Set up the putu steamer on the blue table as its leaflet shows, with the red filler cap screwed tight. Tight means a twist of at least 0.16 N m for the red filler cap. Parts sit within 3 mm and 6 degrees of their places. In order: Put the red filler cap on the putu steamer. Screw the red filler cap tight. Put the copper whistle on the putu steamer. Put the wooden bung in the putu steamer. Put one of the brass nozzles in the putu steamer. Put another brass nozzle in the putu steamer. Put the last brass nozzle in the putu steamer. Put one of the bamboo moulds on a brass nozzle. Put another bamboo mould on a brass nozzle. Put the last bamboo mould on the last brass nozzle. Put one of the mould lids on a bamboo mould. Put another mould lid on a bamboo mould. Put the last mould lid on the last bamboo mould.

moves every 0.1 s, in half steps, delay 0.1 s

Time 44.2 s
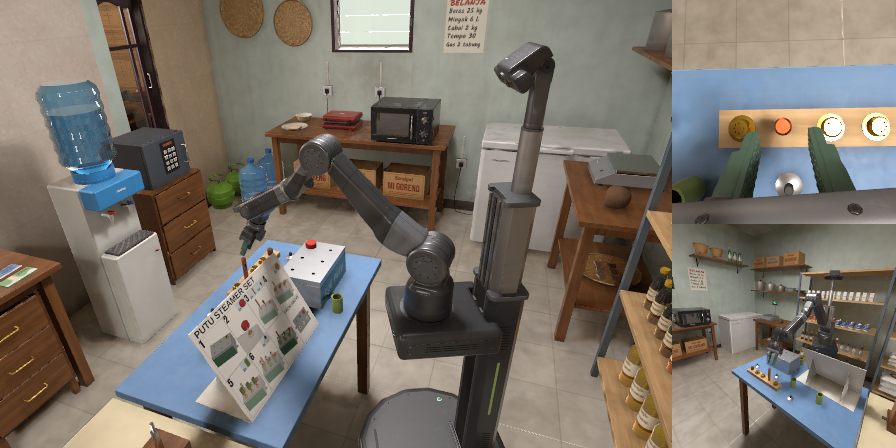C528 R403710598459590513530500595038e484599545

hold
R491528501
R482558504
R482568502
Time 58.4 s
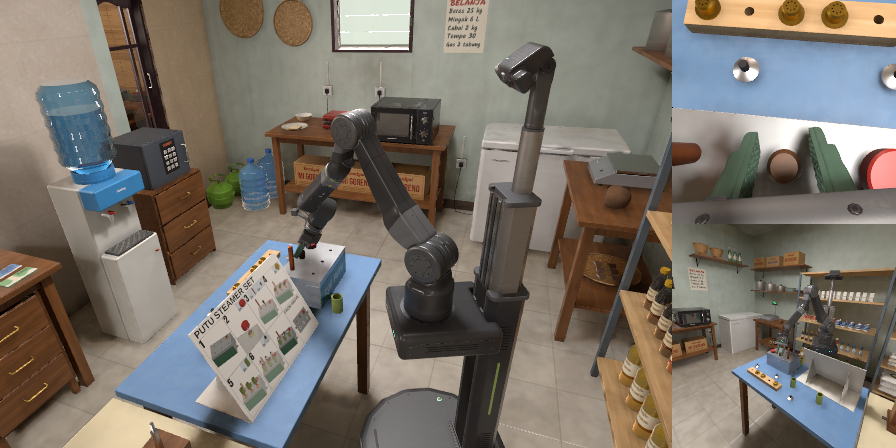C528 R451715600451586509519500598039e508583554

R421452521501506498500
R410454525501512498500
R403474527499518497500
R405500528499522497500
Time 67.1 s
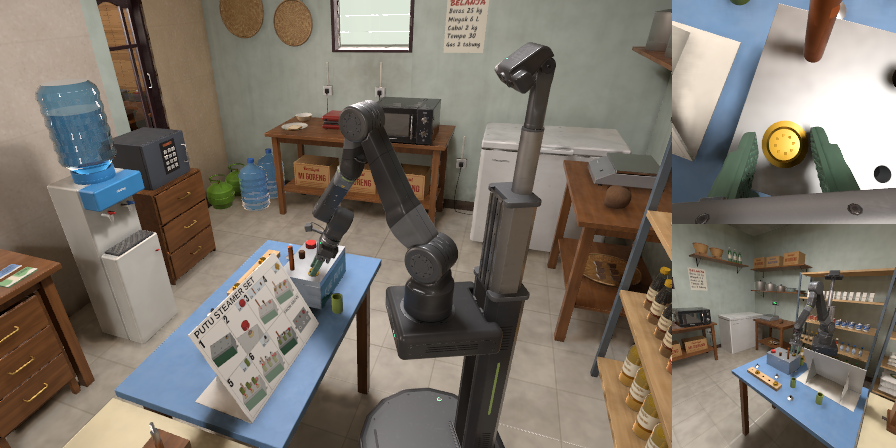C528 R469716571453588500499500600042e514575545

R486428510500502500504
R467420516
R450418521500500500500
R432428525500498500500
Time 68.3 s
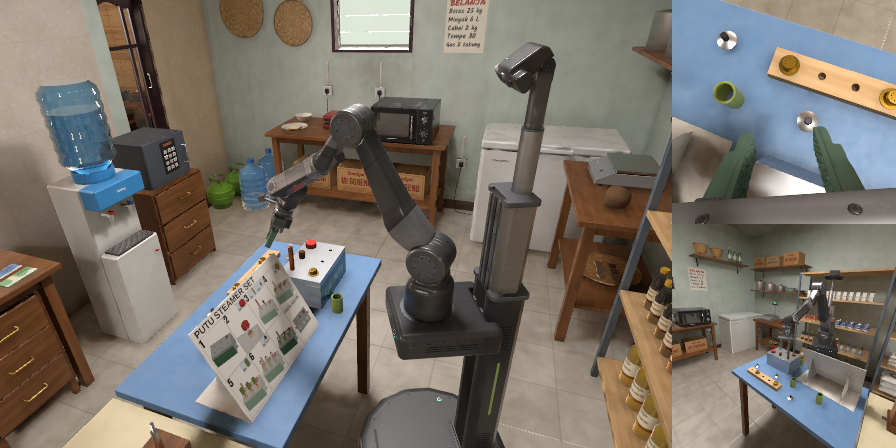C528 R427694583454588497494501600046e505578539

R438578501502496501500
R442582501499496502500
R442582501
R444580501501498503500
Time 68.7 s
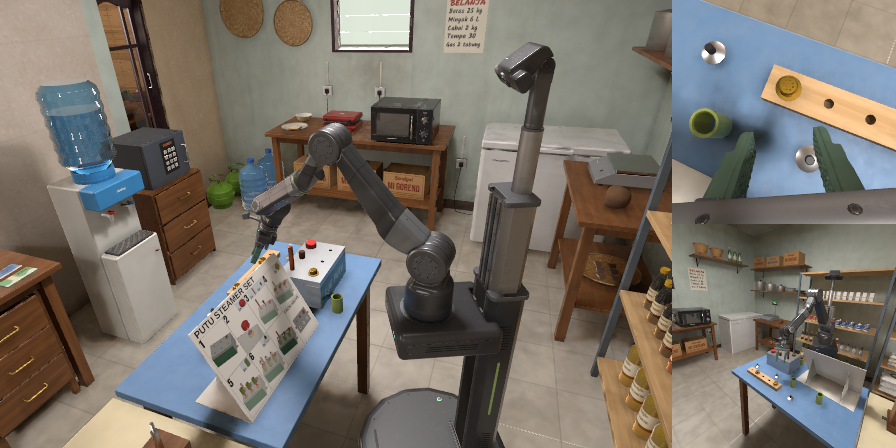C528 R412712583454589495491500600046e490593544

R449574501502496501500
R460558500
R473538499
R488516498
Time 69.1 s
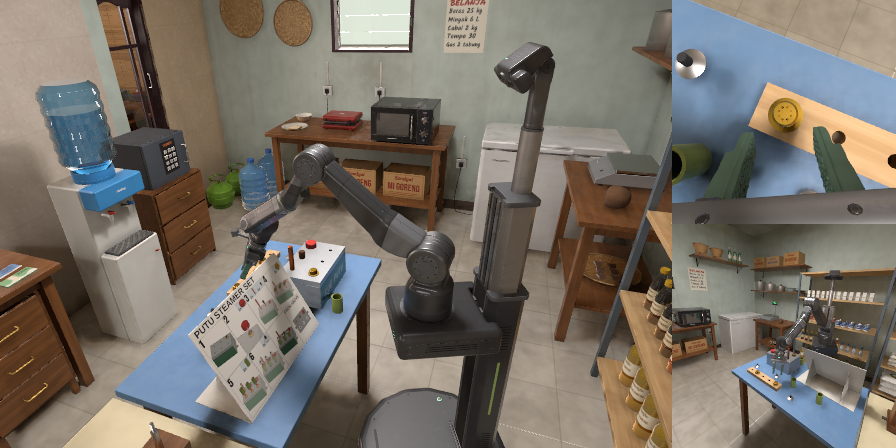C528 R401728584454589495489500599046e478608547

R498502499
hold
hold
hold
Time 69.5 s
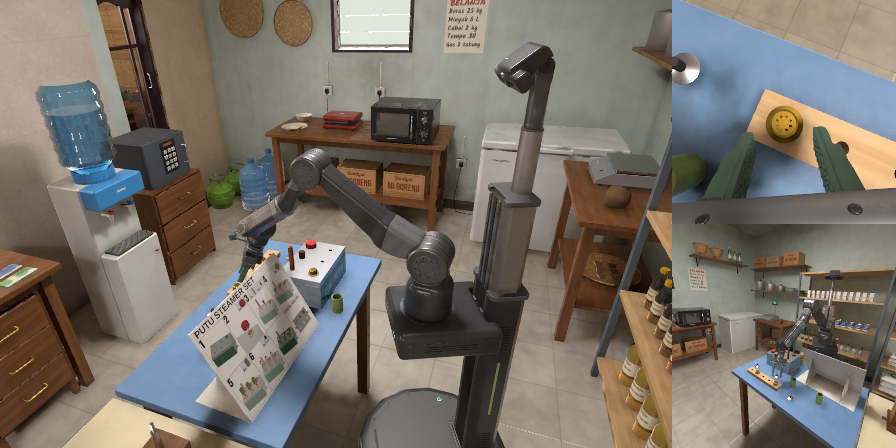C528 R399731584454588495489500599046e476610547

hold
R503498499
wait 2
R488516498
R474534495
R477538494
R487528495
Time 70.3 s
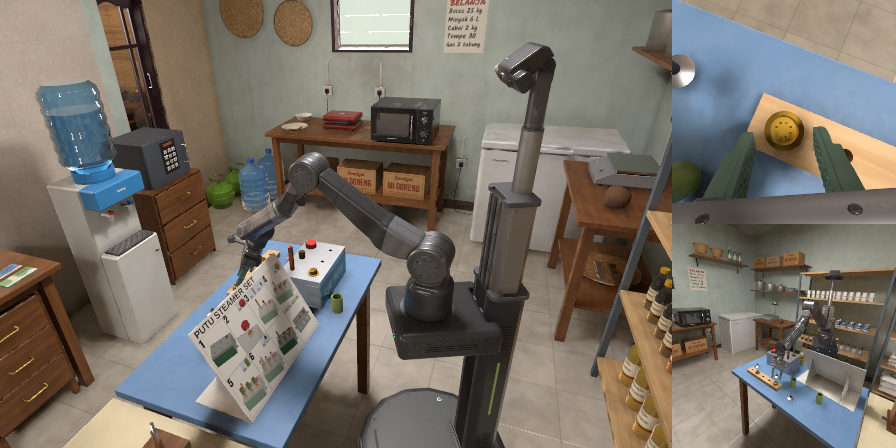C528 R396735584454588495489500599046e474614547

R497520497
R501512498
R501504498
hold
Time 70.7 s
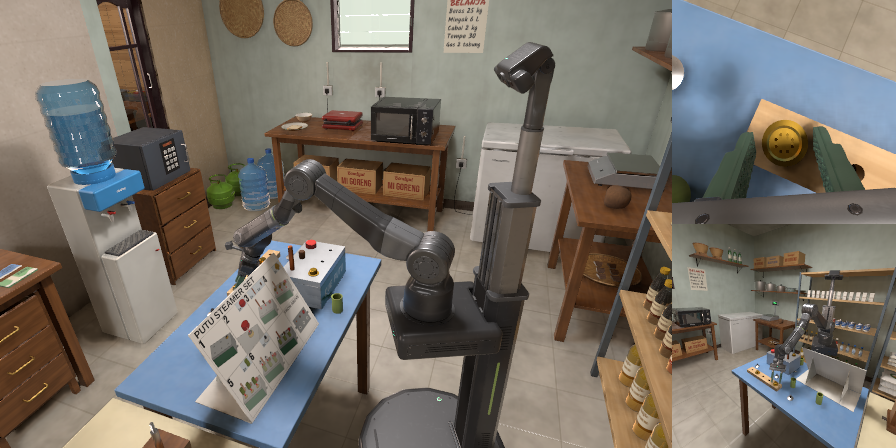C528 R394740584454588495489500599046e472619548

hold
R503498499
R503498499499500502460
R503498499499500502460
R503498499500500500460
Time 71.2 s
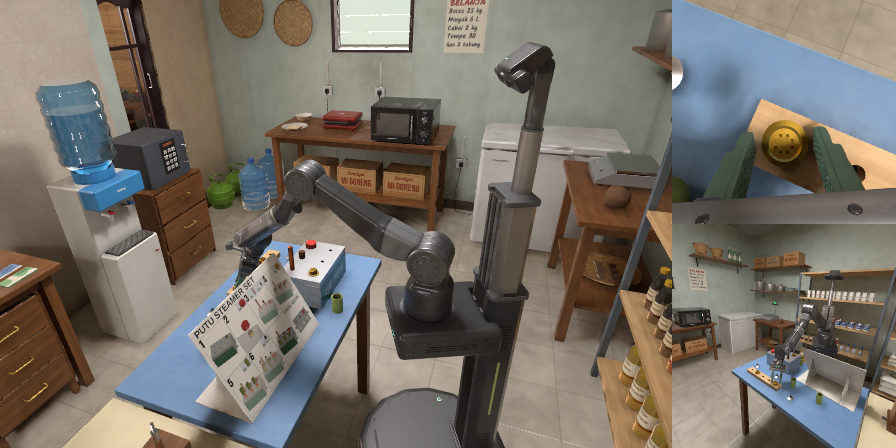C528 R394740584453588495489500599046e472619548

hold
R501498498500500500469
hold
R501496498
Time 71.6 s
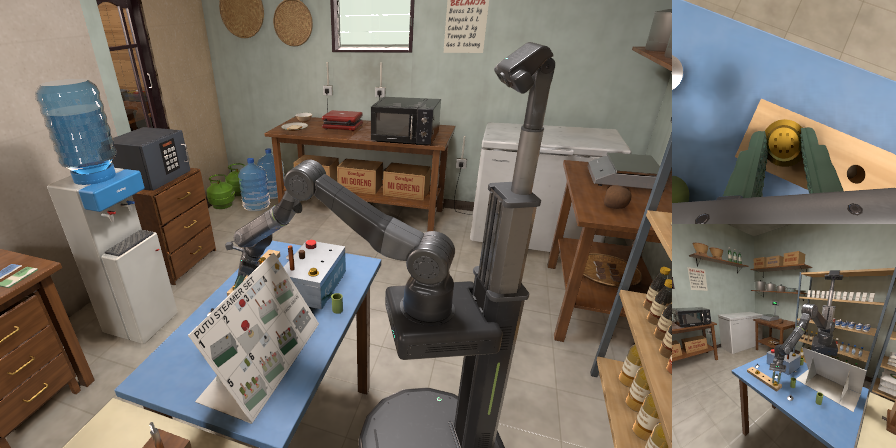C528 R394740584453588495489500599027e472619548

R503488499
R503478499
R503468499
R503460499
R510452501
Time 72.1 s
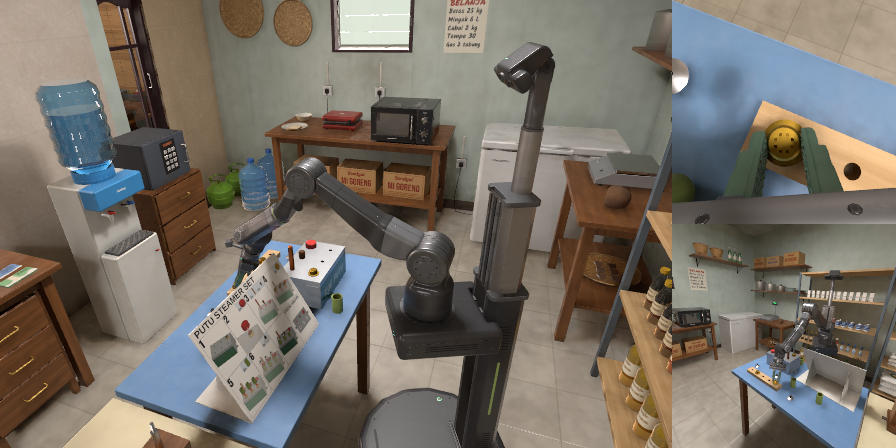C528 R394736584453588495489500599027e473616547

R523446506500502500500
R540436512500504500500
R555428518500506500500
R569426520500508500500
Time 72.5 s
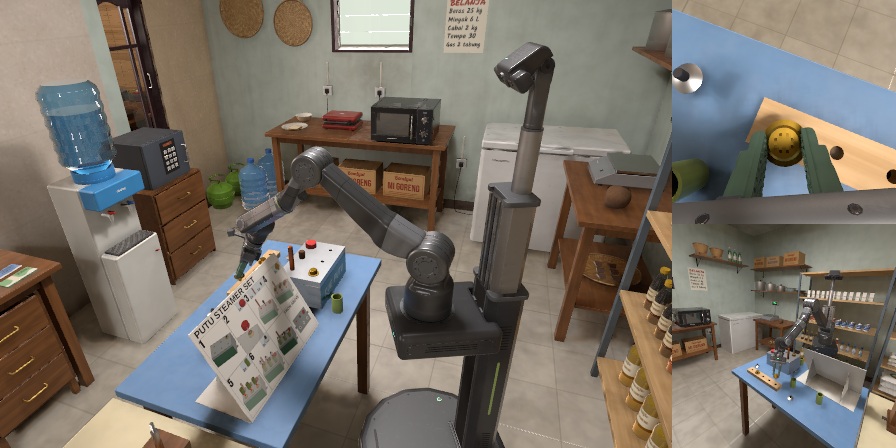C528 R399725585453588495490500600027e479607547

R577430521500508500500
R583436523500508500500
R587440523501510498500
R593444520501512498500
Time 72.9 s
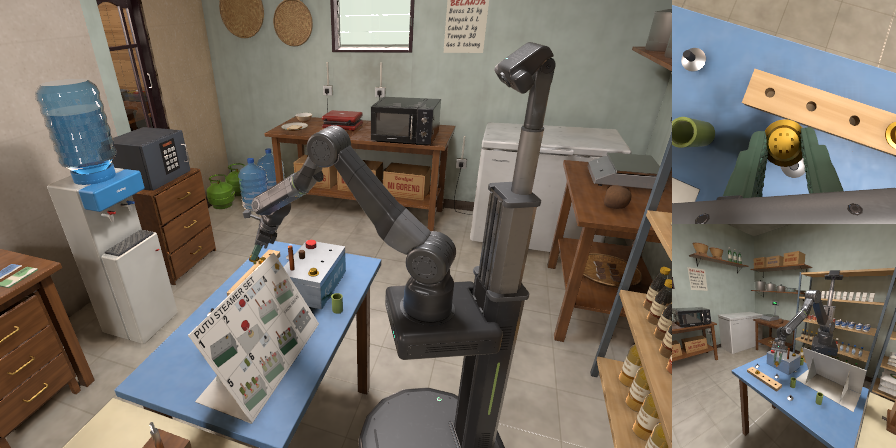C528 R418708591452588499498500600027e496588546

R595450519500512500500
R598458518500510500500
R603466515500512500500
R604474512500514500500
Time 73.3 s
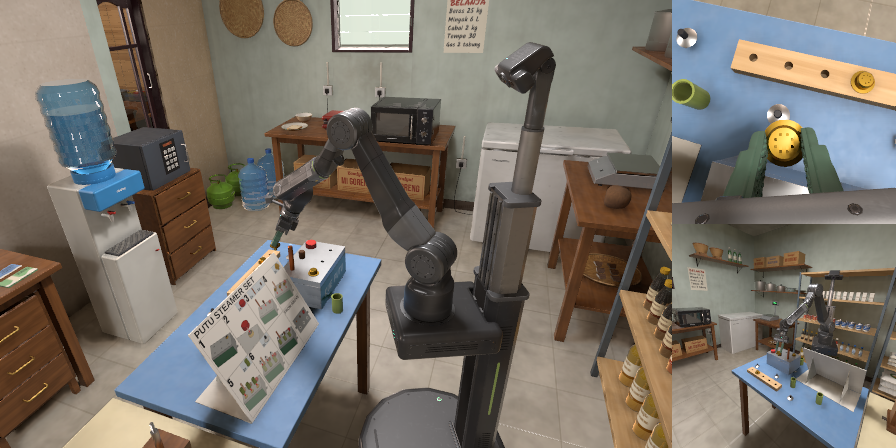C528 R436699595452588503505500600027e507580545

R606484506501512498500
R606502500499512497500
R603520492498512499500
R591538482500508500500
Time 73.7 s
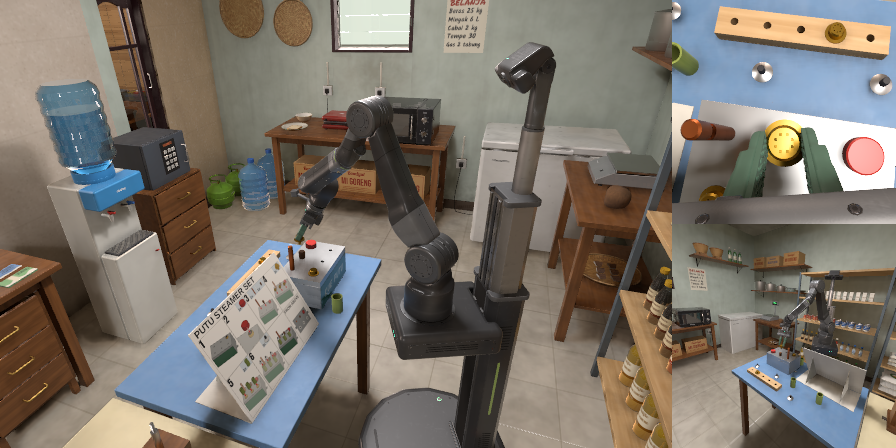C528 R459696597453588507515500599027e520572544

R576550472500506500500
R552548474
R531538479
R515520488501500498500
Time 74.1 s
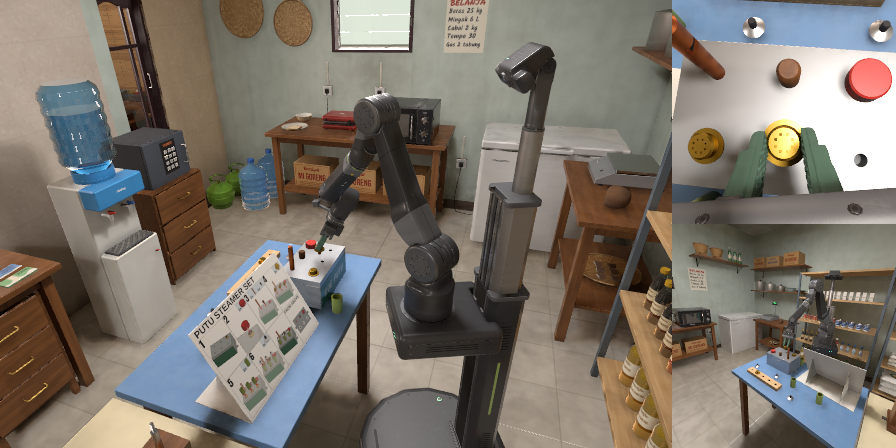C528 R475706592453588509520501598027e524572547

hold
hold
hold
hold
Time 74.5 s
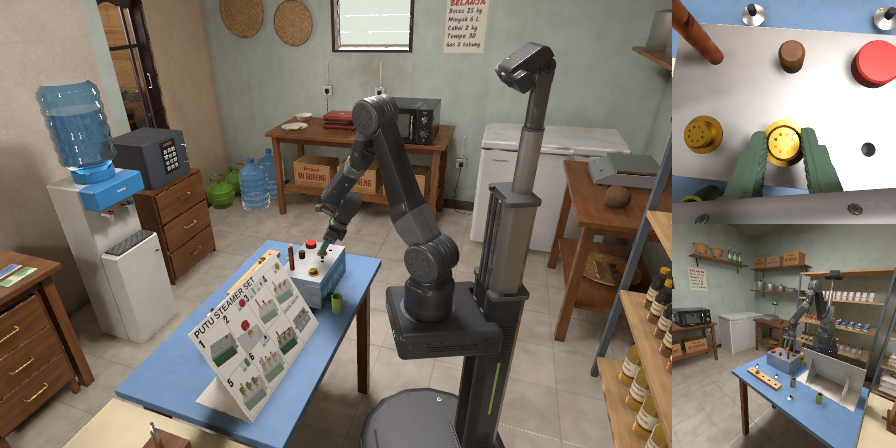C528 R477709591454588509520500598027e523573548

hold
R501500498
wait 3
R499508496
R499516496
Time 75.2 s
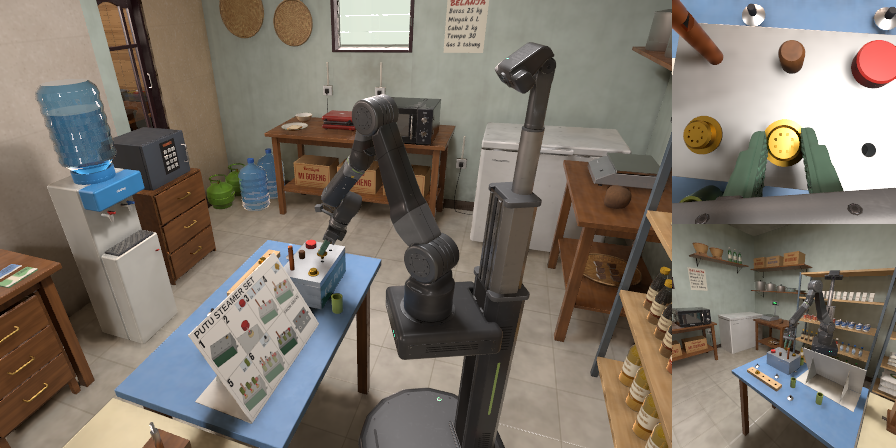C528 R477709591454588509520500598027e523573548

R501518498
R503516499
R501516498
R501518498
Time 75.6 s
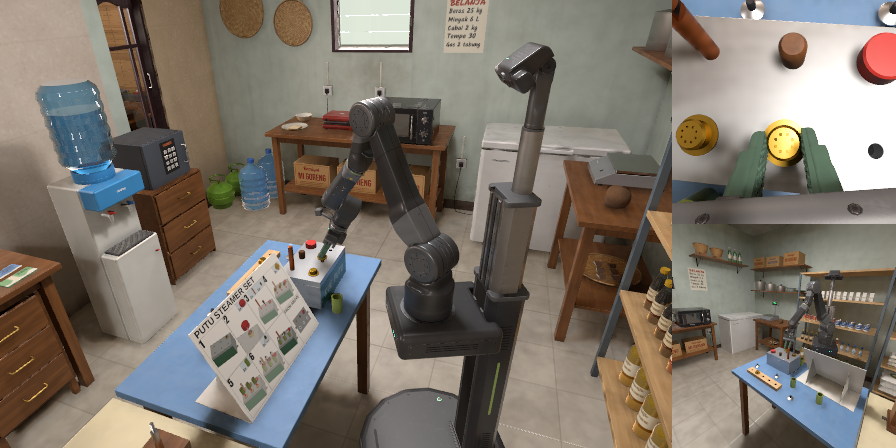C528 R477713591454588509520500598027e521575551

R501518498
R501516498
R501508498
hold
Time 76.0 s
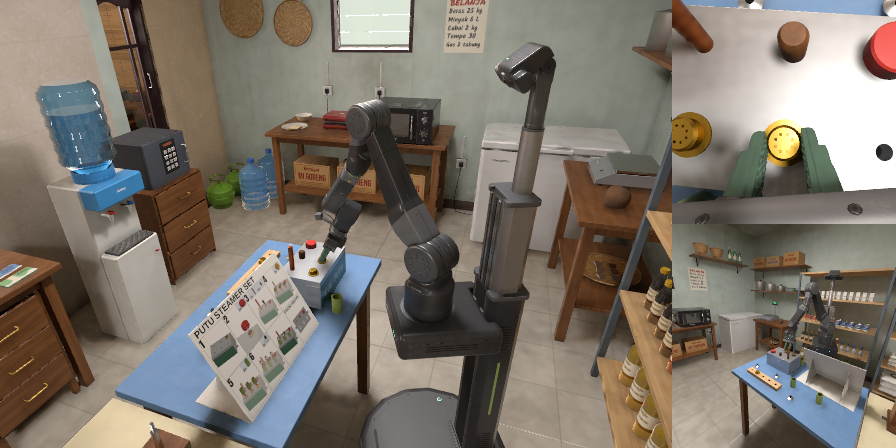C528 R477717591454588509520500598027e519577554

hold
R501502498500500500515
hold
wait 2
R501500498
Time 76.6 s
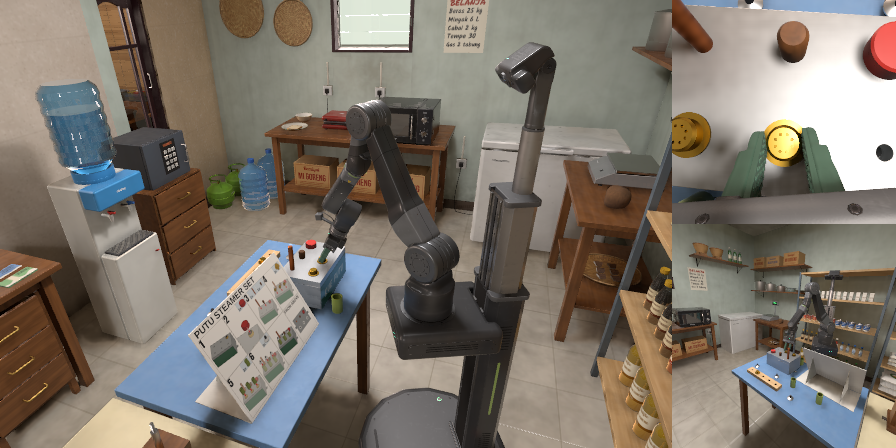C528 R477717591454588509520500598039e519577554

hold
hold
hold
R502482501
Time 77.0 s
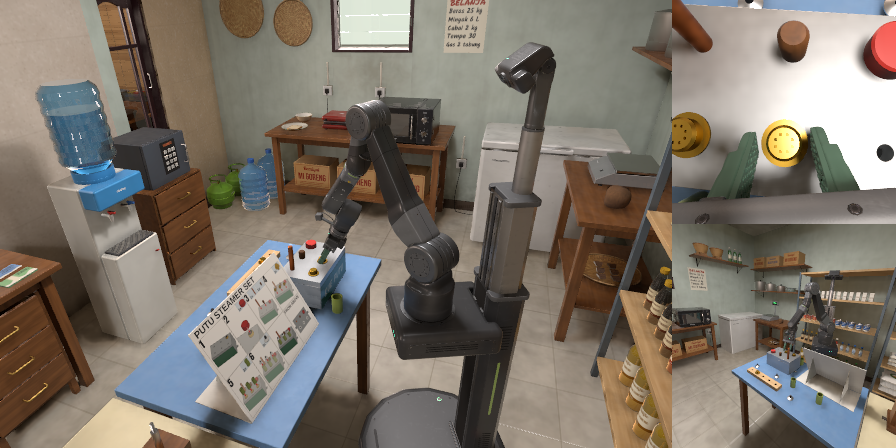C528 R477717591454588509520500598042e519577554

R497466503500502500500
R478454513500504500500
R456452527500504500504
R435460540501506503500
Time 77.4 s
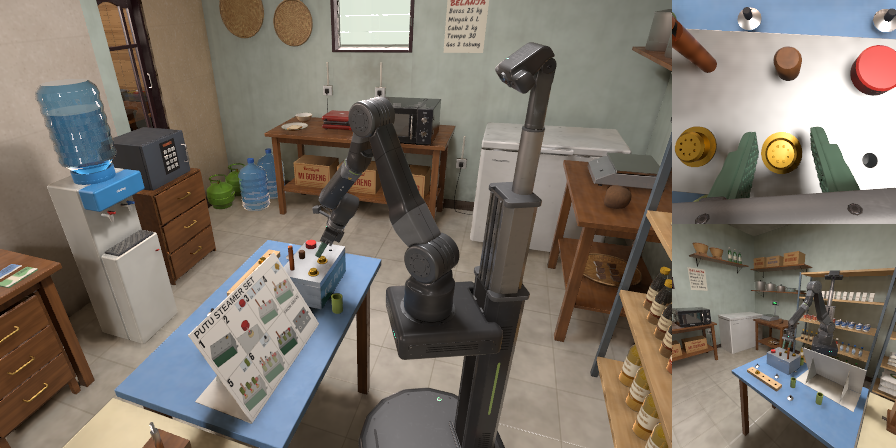C528 R473709593454588510522500598042e521574550

R419472548501506503500
R412486551502506501500
R410496551502508501500
R412508549501508503500
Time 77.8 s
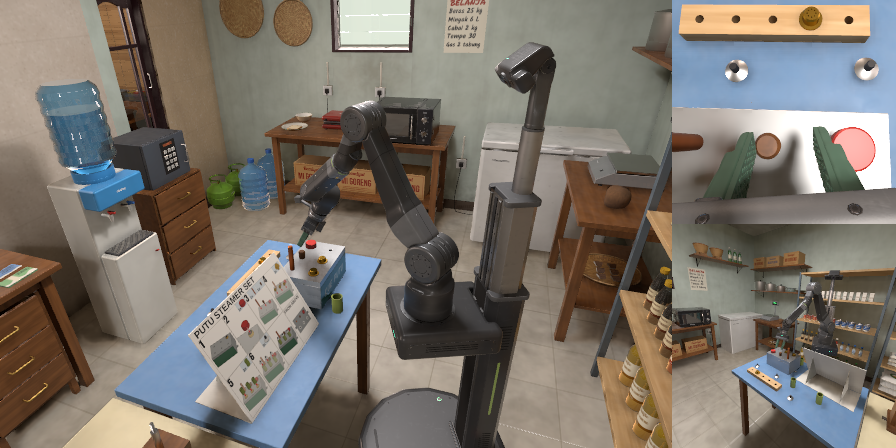C528 R455705604454588513526500597046e515577549

R414516550501508503500
R415526548501510503500
R417536547501510503500
R423548545501508503500
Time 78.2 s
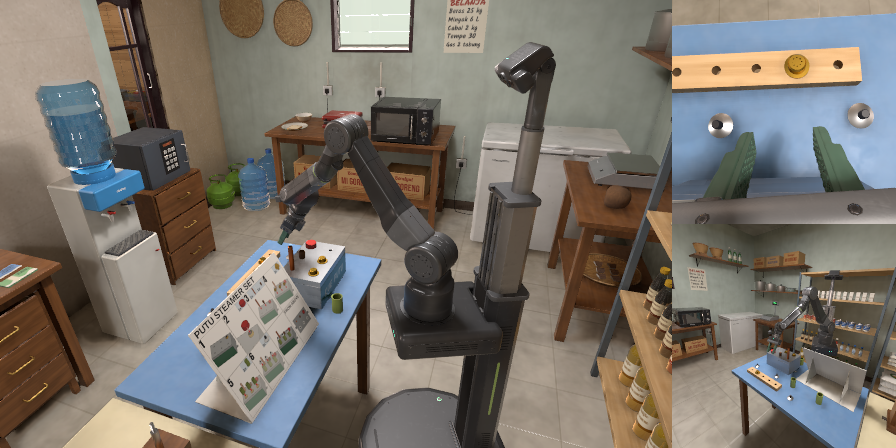C528 R436709616454587516533500594046e503587555

R430556541501508503500
R439566534501508503500
R449570529501506503500
R467558520
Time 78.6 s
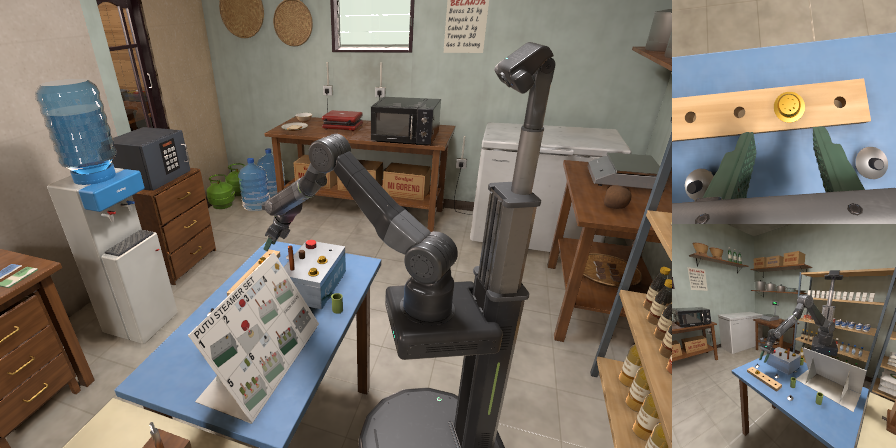C528 R420723624454587518538500592046e490603561

R483540511501502503500
R495520502
hold
hold
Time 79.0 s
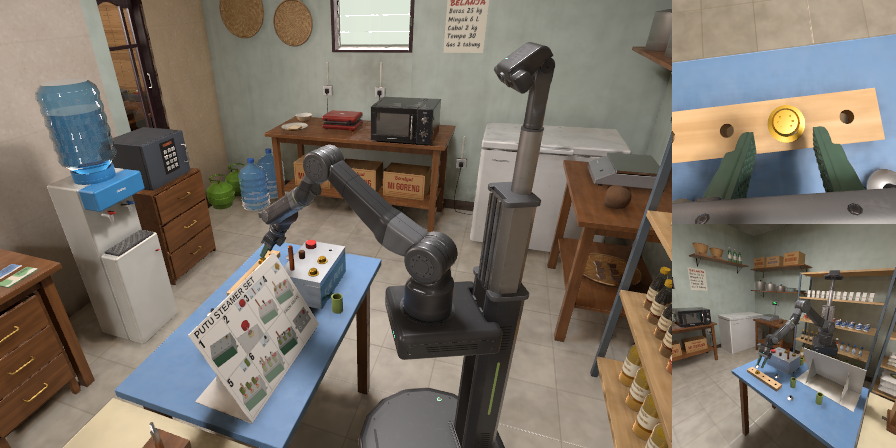C528 R417731627454586519539500592046e485613565

hold
hold
R487518508
R472536513
R475538510
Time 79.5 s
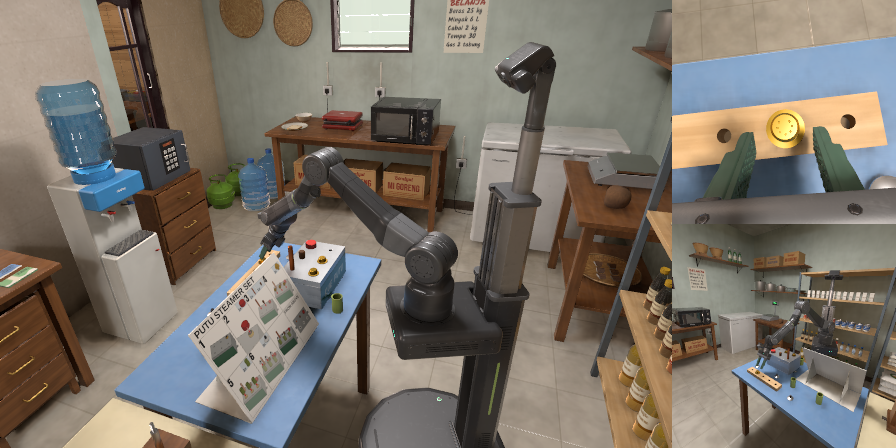C528 R414734628454586519539500592046e484615565

R488528504502502501500
R497520501
R501512498
hold
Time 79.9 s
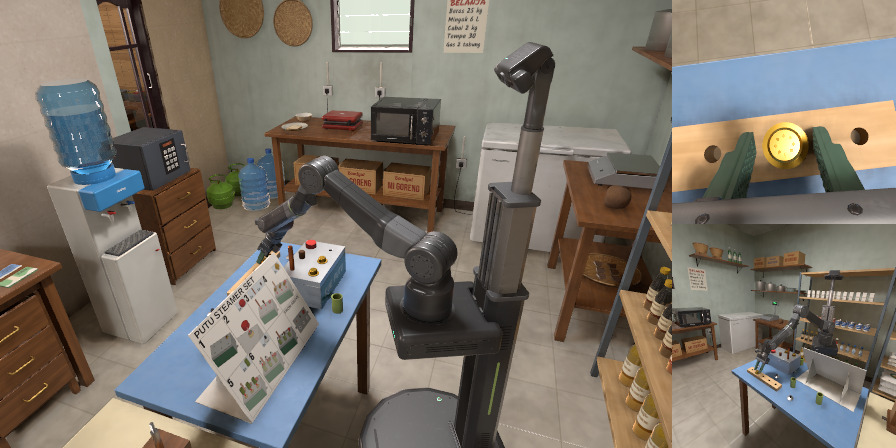C528 R411740629454586520540500592046e481622567

R503500499
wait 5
R503496499
hold
hold
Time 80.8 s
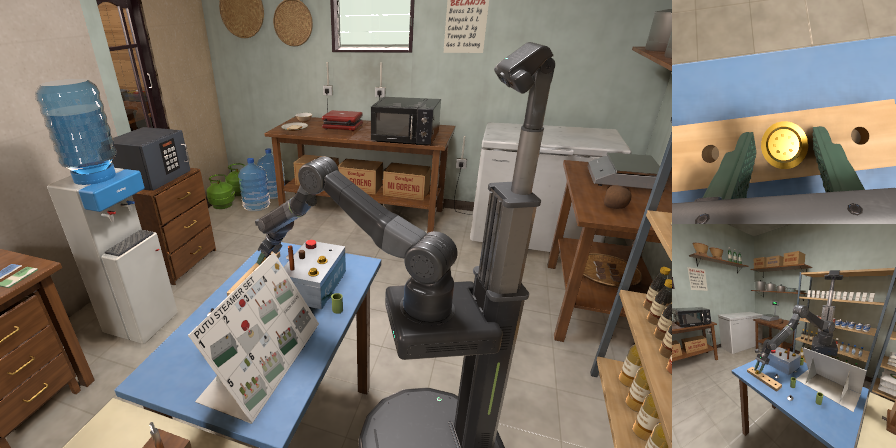C528 R412740629454586520540500592046e481623567

hold
R501498498500500500460
R501498498500500500460
R501496496500500500460
hold
R503498499
R503498499500500500471
hold
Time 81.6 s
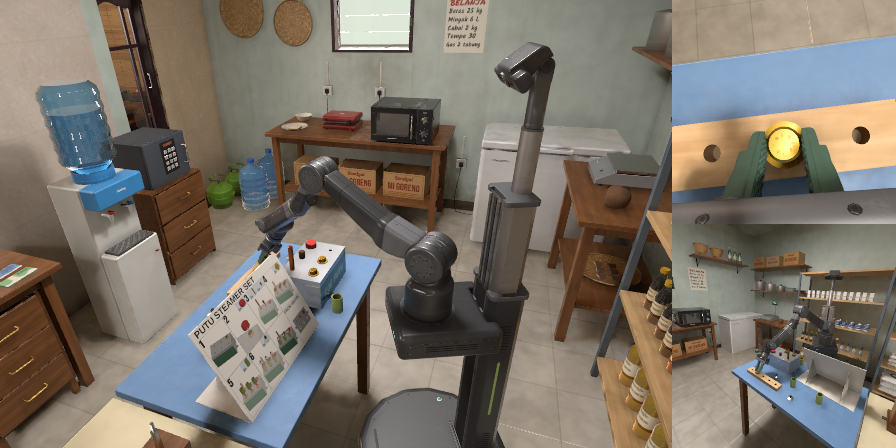C528 R412740629454586520540500592027e481623567

hold
R503494499
R503484499
R501474498
R501466498
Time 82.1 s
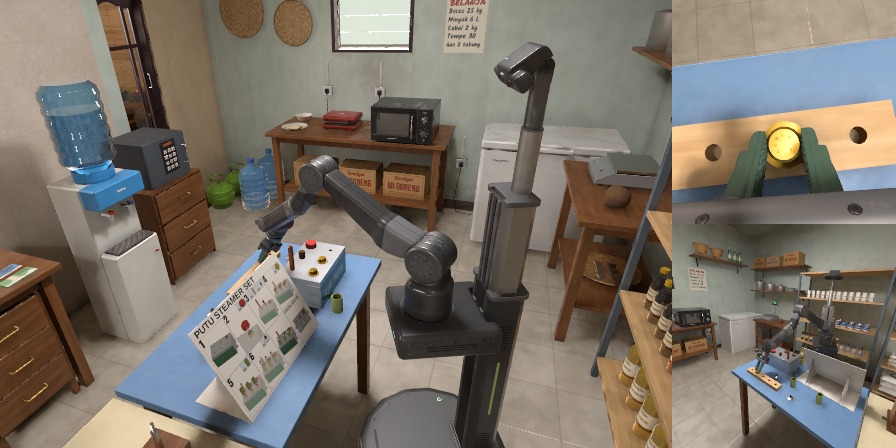C528 R412738629454586520540500592027e481621566

R508460494500498500500
R519454488
R535448480500498500500
R549442471500496500500
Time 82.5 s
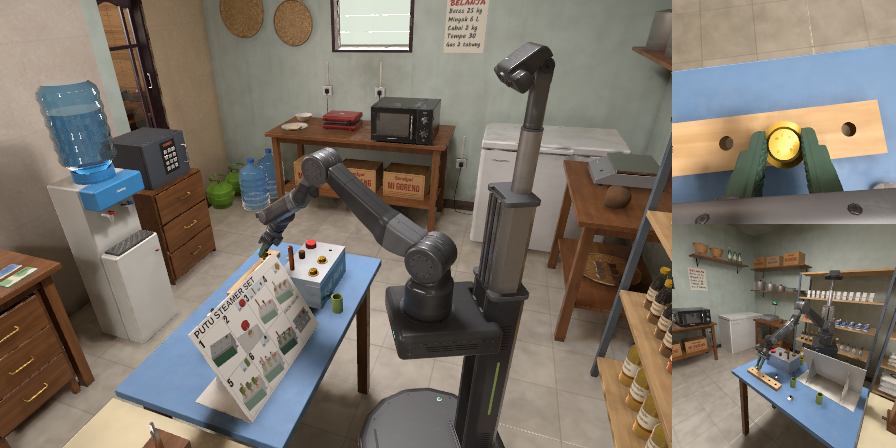C528 R414730628454586520539500592027e484615565

R564438463500496500500
R574438460500496500500
R580442460500494500500
R584446460498494499500
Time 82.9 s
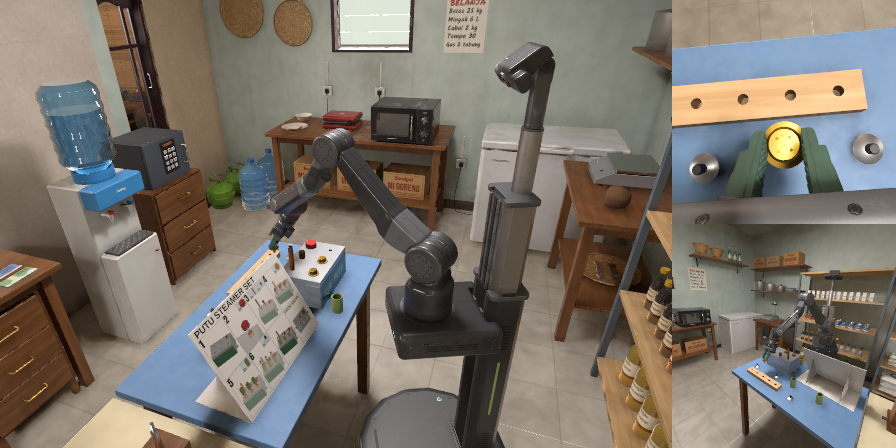C528 R429717620453586519536500593027e493599560

R586450461498494499500
R587454463
R593460465501498498500
R596466468501498498500
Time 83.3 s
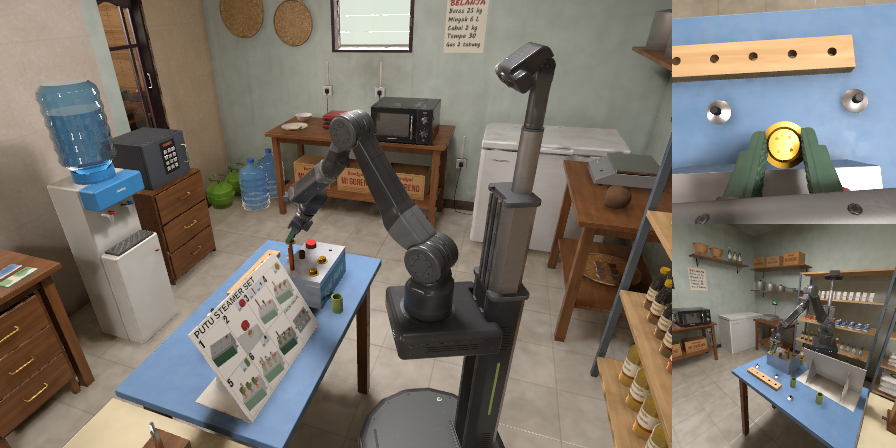C528 R447706612452586517533500594027e507584554

R600474474
R604486482498502499500
R602502494500506500500
R595518506500510500500
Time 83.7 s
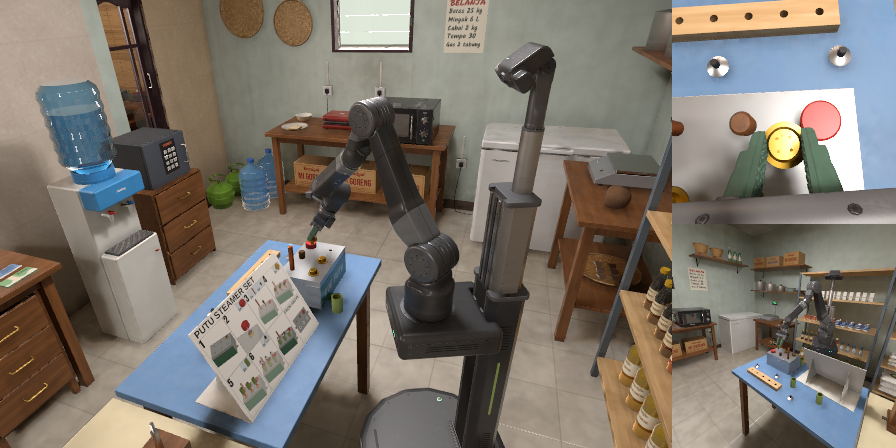C528 R470702607453586517534500594027e521574550

R578528515500510500500
R552530516500506500500
R528522512501504498500
R511508504
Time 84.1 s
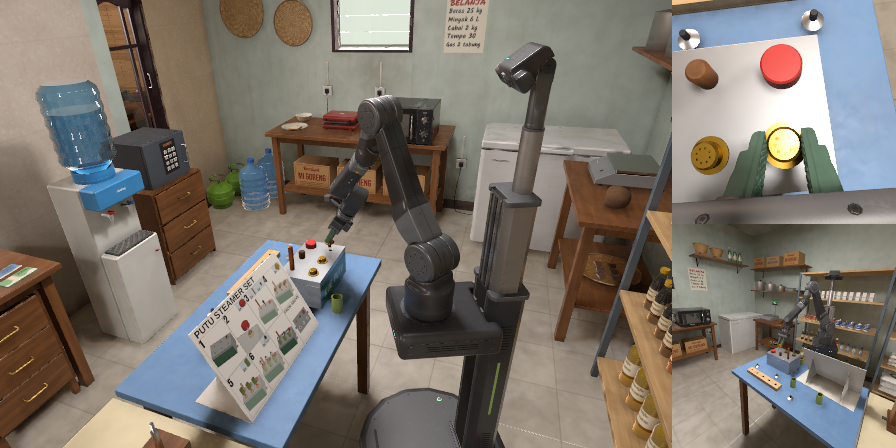C528 R484708610454586520539500592027e527575555

hold
hold
hold
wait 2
R498500499
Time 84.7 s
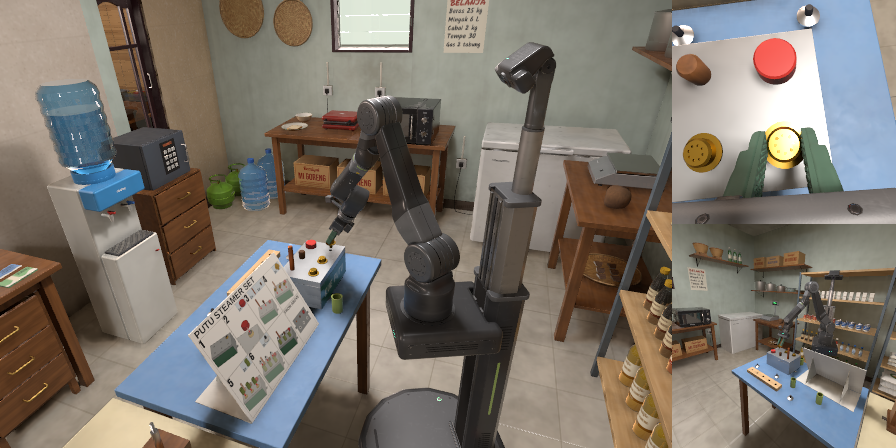C528 R485708611454587520540499592027e527575556

hold
hold
hold
R501508496
R501516496
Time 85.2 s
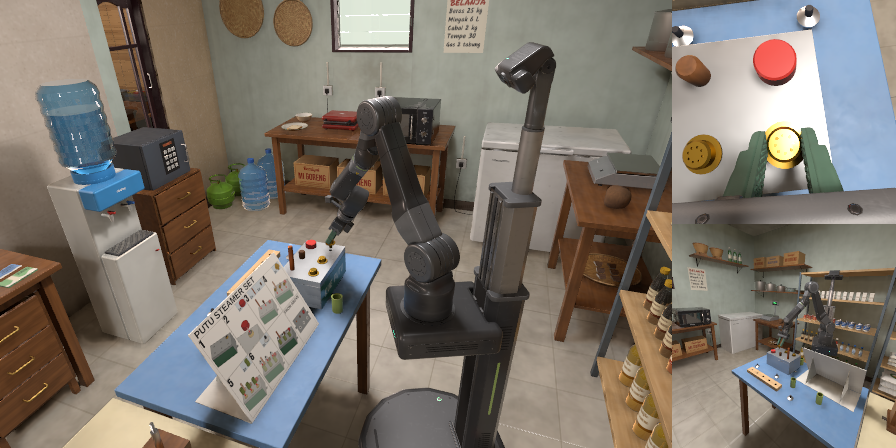C528 R484709611454587520540499592027e526575556

R501518498497502501500
R503516499
R503518499500500500500
R501520498
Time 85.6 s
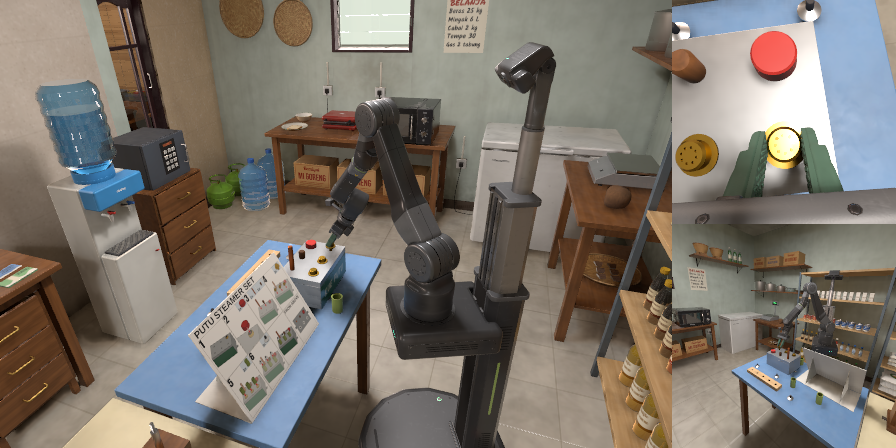C528 R484713611454587520540501591027e525577559

R501518498
R501514498
R501508498
hold
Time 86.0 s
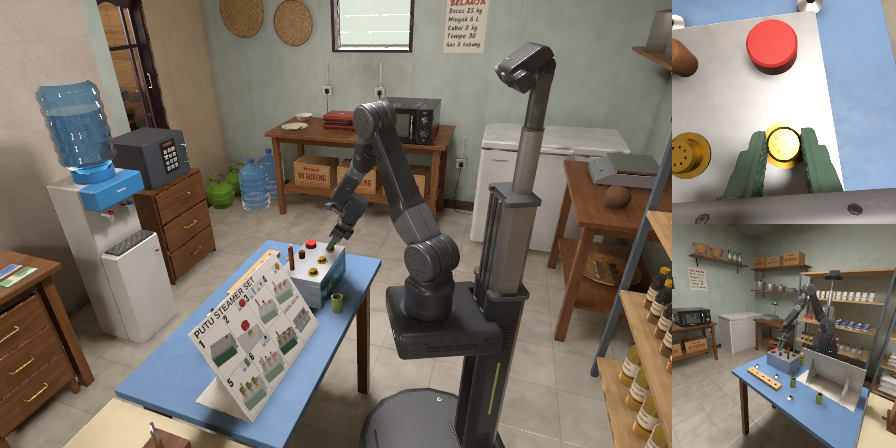C528 R484717611454587520540500592027e524580562

hold
R501502498500500500515
R501500498
hold
hold
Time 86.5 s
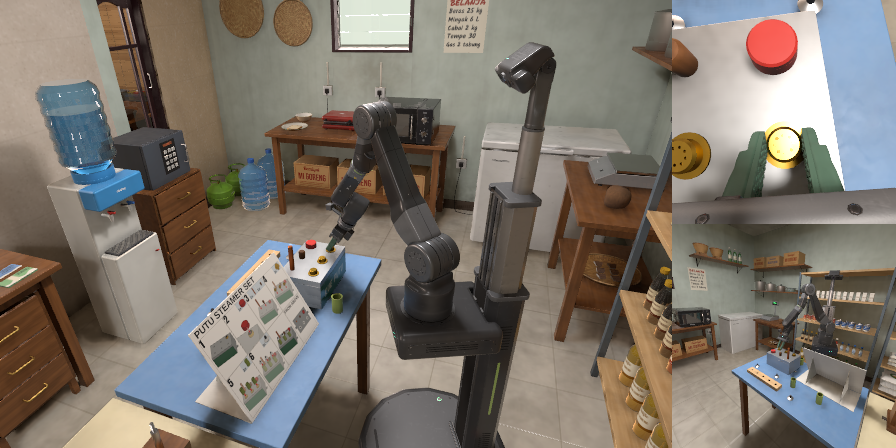C528 R484717611454586520540500592037e524580562

hold
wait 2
R506486489500498500500
R510474478501494498500
R514468456499486497500
